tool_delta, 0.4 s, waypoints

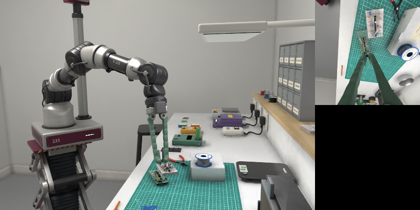R 6 307 838, 8 97 -25, 95 0 32, 6. Camera 390, 0 17 99, 100 2 0

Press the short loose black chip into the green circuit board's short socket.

R501496520501499504498
